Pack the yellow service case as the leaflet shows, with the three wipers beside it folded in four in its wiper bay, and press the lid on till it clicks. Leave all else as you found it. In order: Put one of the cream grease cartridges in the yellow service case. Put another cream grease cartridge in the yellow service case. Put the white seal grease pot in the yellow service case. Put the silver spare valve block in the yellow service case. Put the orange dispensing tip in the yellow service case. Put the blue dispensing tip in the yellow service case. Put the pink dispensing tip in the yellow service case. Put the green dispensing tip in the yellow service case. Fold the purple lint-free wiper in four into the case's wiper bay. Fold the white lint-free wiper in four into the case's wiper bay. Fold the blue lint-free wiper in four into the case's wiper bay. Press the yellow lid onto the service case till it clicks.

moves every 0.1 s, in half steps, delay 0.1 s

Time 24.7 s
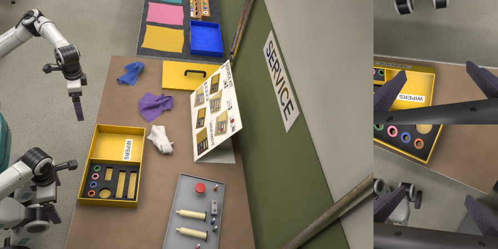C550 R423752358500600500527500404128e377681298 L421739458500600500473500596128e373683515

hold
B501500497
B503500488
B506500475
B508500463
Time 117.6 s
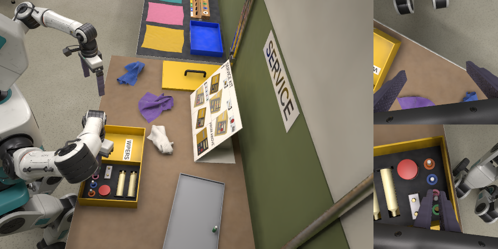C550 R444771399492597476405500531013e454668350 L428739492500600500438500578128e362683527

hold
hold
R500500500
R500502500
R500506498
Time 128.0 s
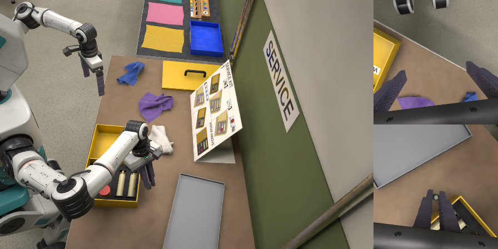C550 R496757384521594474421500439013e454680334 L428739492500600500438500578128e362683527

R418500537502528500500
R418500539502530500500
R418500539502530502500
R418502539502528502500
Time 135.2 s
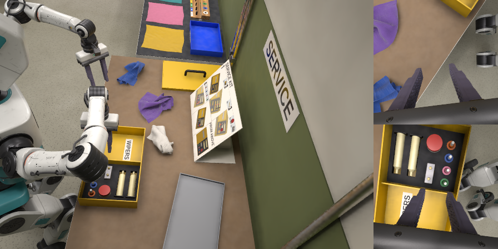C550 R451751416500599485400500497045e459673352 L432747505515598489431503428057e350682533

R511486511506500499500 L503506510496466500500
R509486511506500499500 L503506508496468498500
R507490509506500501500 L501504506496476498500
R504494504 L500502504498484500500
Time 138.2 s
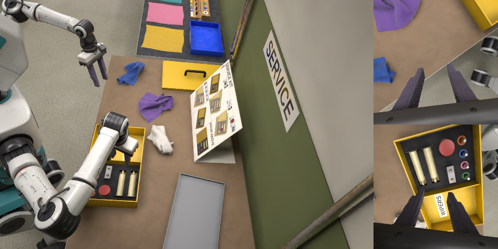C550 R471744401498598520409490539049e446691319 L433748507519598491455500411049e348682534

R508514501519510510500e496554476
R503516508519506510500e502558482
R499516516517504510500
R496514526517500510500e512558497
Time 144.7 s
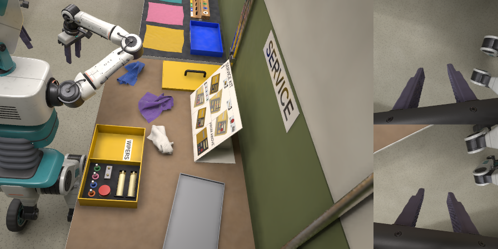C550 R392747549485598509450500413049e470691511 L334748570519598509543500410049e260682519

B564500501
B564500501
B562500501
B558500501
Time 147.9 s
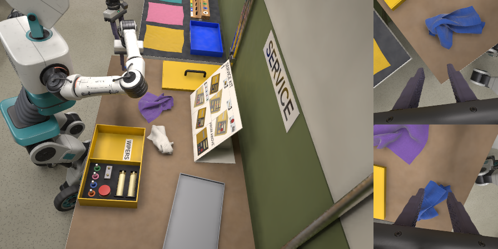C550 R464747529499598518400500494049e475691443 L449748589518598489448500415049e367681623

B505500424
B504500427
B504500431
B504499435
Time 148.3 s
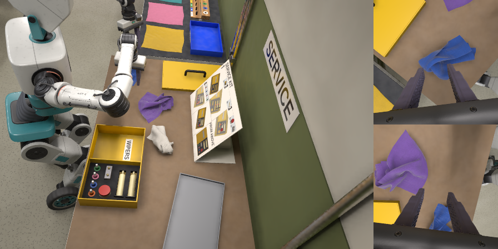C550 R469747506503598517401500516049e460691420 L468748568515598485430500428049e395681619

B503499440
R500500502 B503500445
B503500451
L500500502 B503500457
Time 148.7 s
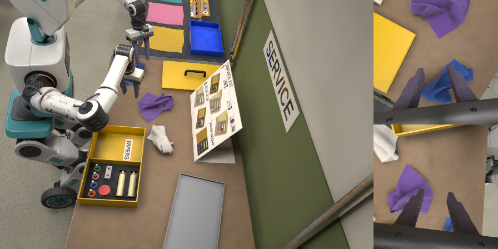C550 R469747490505598517405500531049e449691408 L477748551512598483420500440049e411681614

L500500502 B502500463
B501500470
L500500502 B501500477
B501500484
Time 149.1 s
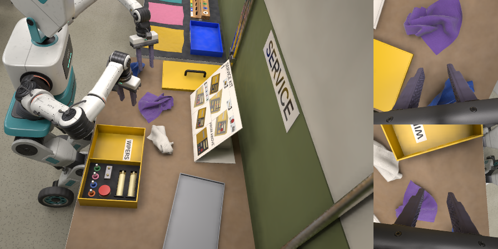C550 R467747479507598516409500541049e437691398 L483748539511598482414500449049e426682607

R500500502 L500500502 B501500491
hold
hold
hold
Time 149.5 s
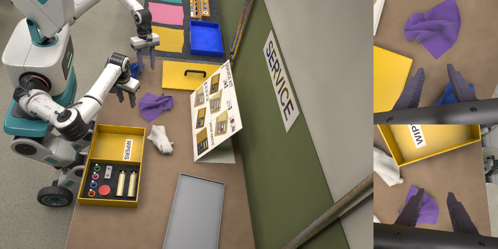C550 R467747477507598516410500543049e435691397 L483748537510598482413500451049e428682606

hold
R504504500500496500500 L500504498500504500500
R508508503500490500500 L500508496500510500500
R514514505500480500500 L503514494502518500500
R519520508498472500500 L503520492502526500500
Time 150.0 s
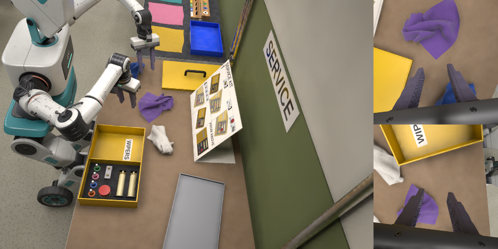C550 R468749478507598516408500538049e437692398 L484749537509598481411500455049e429683606

R525524510498468500500 L501524490502530500500
R525524510500466500497 L501524490502532500497
R525524508500466500500 L503522488502532500500
R526524506498468500500 L503522488502532500500
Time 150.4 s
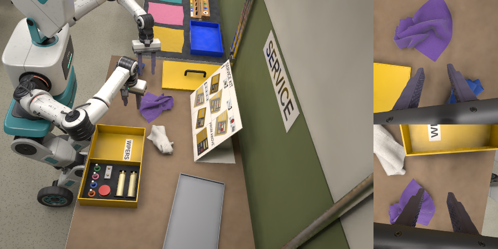C550 R473753479503599516402500517049e440695400 L484754535506598482404500474049e431686605

R525524508498468500500 L503524490502532500496
R525524510500466498500 L501524492502530500500
R525524508500466498500 L501524490502530498500
R525524508498468500497 L503524490502532498500
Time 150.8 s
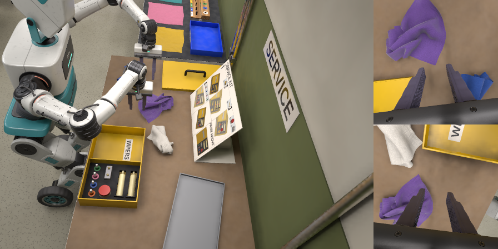C550 R479759481499599516401500489046e445699405 L484759532500598483400501500045e436691601

R525524508498468500500 L503524490502532500500
R525524508500466500500e514508521 L503524490502532500496
R523524508500466500500 L503522490502532500500
R525524508498466498497 L501524490504530500500
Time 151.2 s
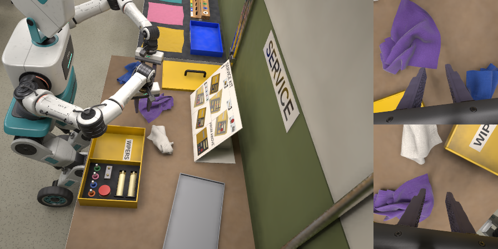C550 R485764483494599514407500465043e449702411 L485765530497599484403501525041e439694597

R525526508498468498500 L503526490504530500500
R524530506500470500500 L503528492502528500500
R518542504500478500500 L503542494500520500500e507514491
R510554503500486498500 L500554496500510500500e506518495
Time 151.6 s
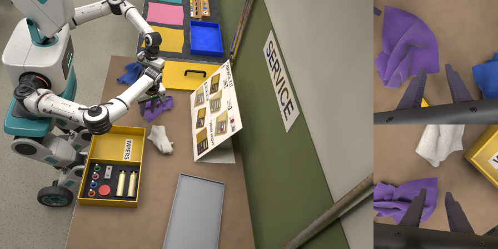C550 R489769484492599512416500446040e451704415 L485770528494599487410500543041e441697594

R504550502 L500548498500504498500
R500534500 L500534500
R500516500 L500516502500500500500
hold
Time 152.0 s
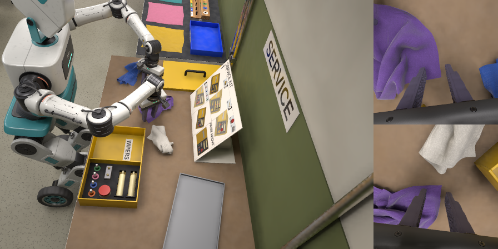C550 R490780485492599511420500440040e452709416 L485780528493599488412500548041e442701593

hold
R500500500 L500500500
L500502500
R500506500 L500506500
R500512500 L500512500
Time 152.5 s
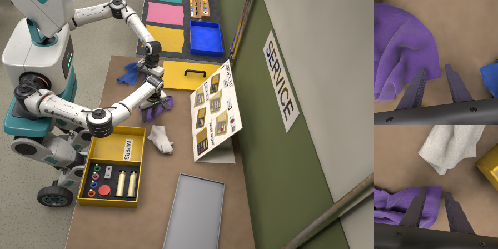C550 R491780485492599512420501441040e452710416 L485780528493599488412500548041e443701593

R498516500 L500512500
R498514502 L500510498
R498512502 L498510498
hold
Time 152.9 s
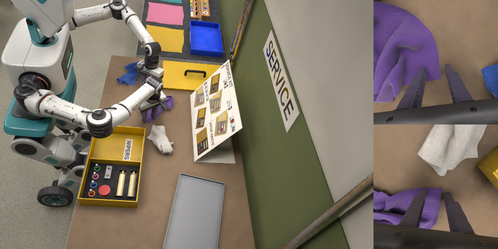C550 R491782485493599512419501441040e452710416 L485782528494599488412500548041e443702593

L498508500
R498510500500498504460 L500506500500500502460
hold
R498508500
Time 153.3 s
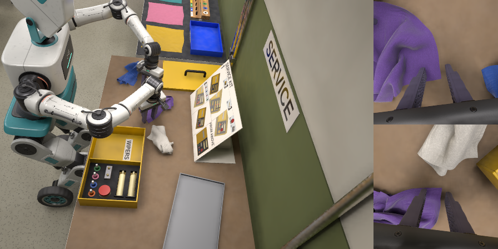C550 R491782485493599512420501440040e452710416 L485782528494599487412501547041e443702594

hold
hold
L496506502
hold
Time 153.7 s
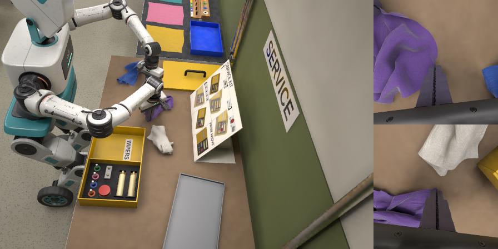C550 R491782485492599512420501440002e452710416 L486782528494599487412501547002e443702593

hold
hold
R498510500
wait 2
R494504497500506502500 L496500502502496502500
R490496497498510502500 L494492501502492502500
R487482493498518502500 L492474499502484500500
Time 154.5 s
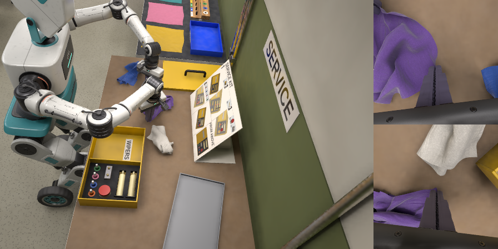C550 R490781485492599511418500443002e452710415 L485781528493599488411500545002e442702594

R485466491500526500500 L490458499500476500500
R481456488500530500500 L488452499500472500500
R481456488500530502500 L486450499500472502500
R479450490500528502500 L484446501502476502500
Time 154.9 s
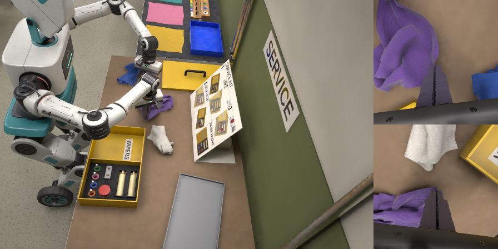C550 R486773482494599513408500462002e449706411 L482771528496599487404500527002e440696596

R475444490500524500500 L480440500502480500500
R473436492500522500500 L476436498500482500500
R472434494500520500500 L476434500500482500500
R472434494500520502500 L476436500500484502500e477460506
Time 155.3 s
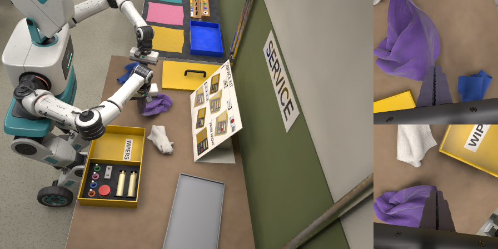C550 R480760481497599514402500478002e446700406 L478758528498599487401500512002e436688598

R471434491498520502500 L474436500500484502500
R471434491498520500500e481462490 L474436500500484500500
R470434493500518500500e481462490 L474436500500486500500
R466438495500514502500 L468440499500490500500
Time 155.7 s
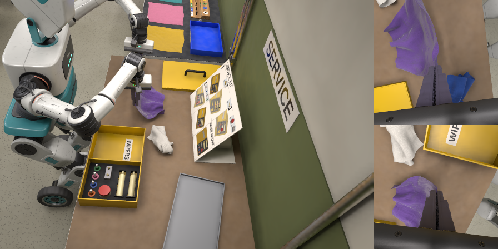C550 R474745479499599513400500493002e442692404 L472743528500599487400500501002e431680599

R460442497500510502500 L460446499500494500500
R452446498 L454450500
R448450497 L450450498500498502500
R448450497500500500500 L450452498
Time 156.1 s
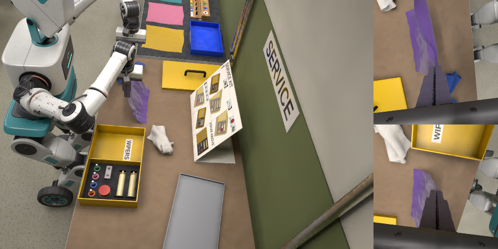C550 R464733478499599513400500497002e438687402 L462732527500599486400500498002e426674602

R448450497 L450454498
R450452500 L450454498
R454456500e482474498 L454456498
R464468499 L466468499
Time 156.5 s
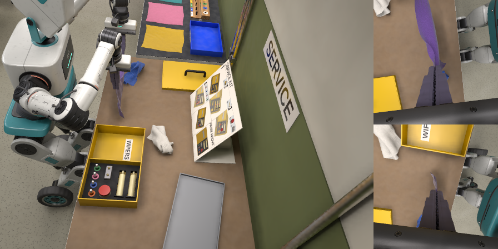C550 R453722478500599514400500498002e434682401 L452722527500599486400500498002e421670603

R476480500 L478480500
R490490501
L498498500
hold
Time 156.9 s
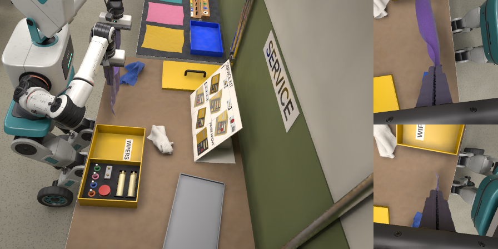C550 R450720478499599513400499497002e433680401 L449719527500599487400499498002e420669603

hold
hold
hold
hold
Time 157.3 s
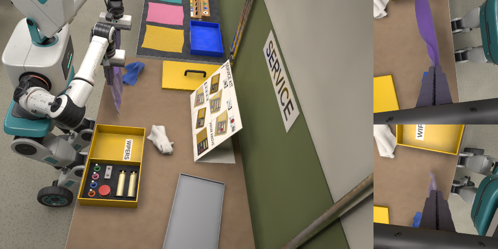C550 R450720478499599513400499497002e433680401 L449719527500599486400499498002e420669603

hold
hold
hold
hold
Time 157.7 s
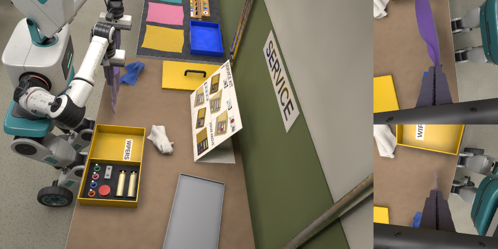C550 R450720478499599513400499497002e433680401 L449719527500599487400499498002e420669603

hold
hold
hold
hold
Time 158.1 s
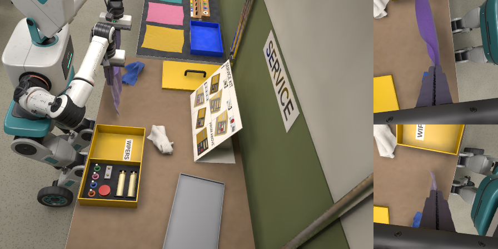C550 R450720478499599513400499497002e433680401 L449719527500599487400499498002e420669603

hold
hold
hold
hold
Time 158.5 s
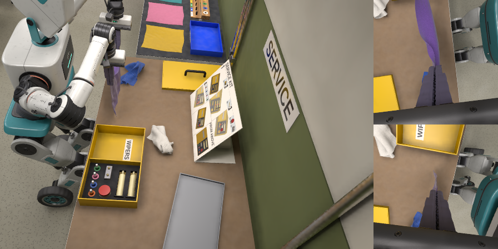C550 R450720478499599513400499497002e433680401 L449719527500599487400499498002e420669603

hold
hold
hold
hold
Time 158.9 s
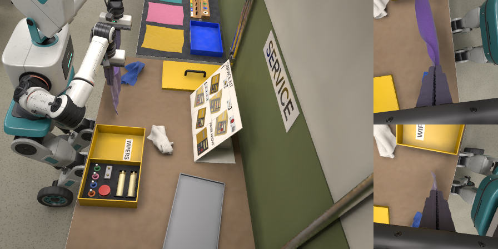C550 R450720478499599513400499497002e433680401 L449719527500599487400499498002e420669603

hold
hold
hold
hold
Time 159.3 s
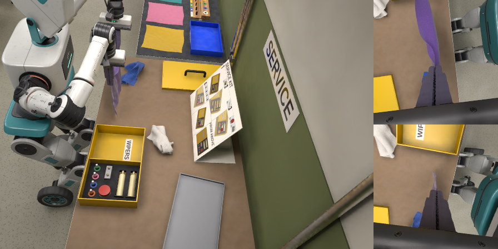C550 R450720478499599513400499497002e433680401 L449719527500599486400499498002e420669603

hold
hold
hold
R496504498 L498504500
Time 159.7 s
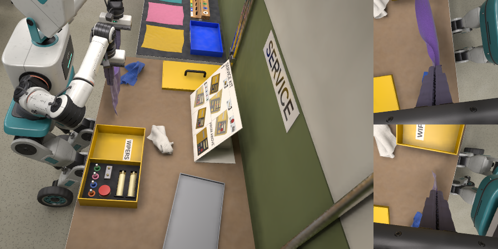C550 R450720478499599513400499497002e433680401 L449719527500599486400499498002e420669603

R492510495 L494512501
R487520493 L488522505
R485528493 L483530507e491502513
R493534493 L490534505
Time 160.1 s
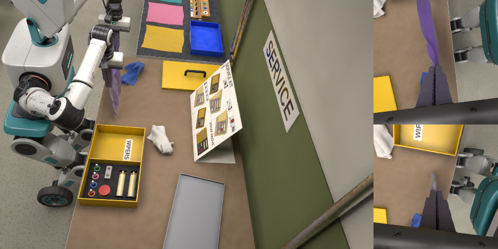C550 R448724477499599513400500497002e432682399 L447724528500599487400499498002e419670606

R502536496 L498536502
R516534497 L512536503
R526530498 L524532504
R532528501 L530528503
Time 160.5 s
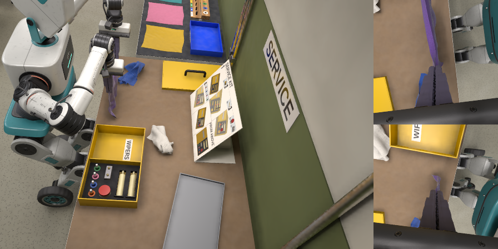C550 R450731476499599514400499497002e433686397 L448731528499599486400499498002e421672607

R534526501500500498500 L534526501
R534524501 L536526501
R534524499 L536526501
R534526501e506506503 L534526501
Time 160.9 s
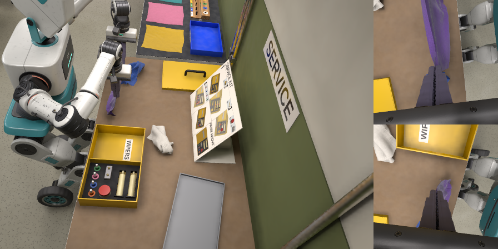C550 R457736477499599514400500497002e435688398 L455736528499599486400499498002e424675606

R534526501 L534524503
R534524501 L534524503
R534524501 L534526503
R534526499 L534526501
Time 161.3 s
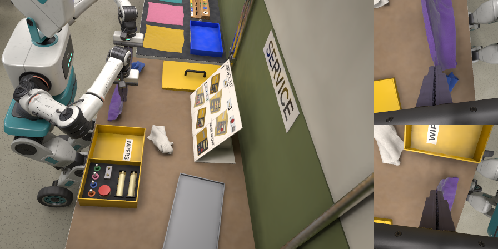C550 R465742477499599514400500497002e438691399 L463742529499599486400499498002e428679604

R532526501 L534526501
R532528501 L532528503
R532528501 L532528503e511508489
R530528501 L532530501
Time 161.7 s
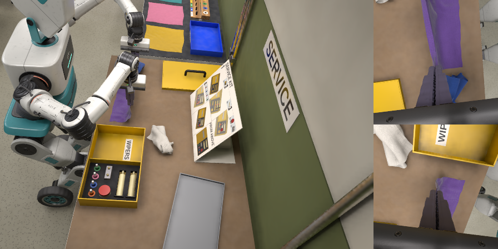C550 R471747477499599514400500497002e440693401 L470748529499599486400499498002e431682602

R532528499 L532528501
R532528501 L532528503
R530528501 L530530503
R530528501 L530528503
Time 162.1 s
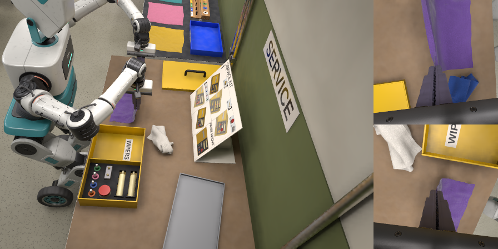C550 R479754477499599514400500497002e443697403 L477755529499599486400499498002e434686599

R528526500 L528526502
R522518500 L522520502
R512512499 L512512501
L506504501
